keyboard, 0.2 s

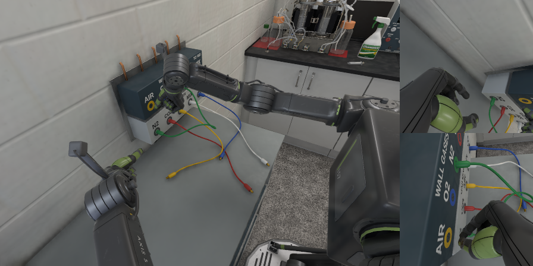R -164 407 609, -74 67 8, 55 53 65, 0, tips 14 42 124, 17 53 126, 6 44 67, -10 40 60, -21 40 54. L -198 410 378, 28 27 92, 80 -60 -7, 17, tips 15 -24 124, 15 -69 125, 7 -43 74, -10 -40 66, -21 -39 59. Base. Camera 694, -3 66 75, 100 4 0

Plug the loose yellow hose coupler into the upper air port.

R> d1 s1 thumb -1 -2 0 index 0 3 1 little 0 0 1
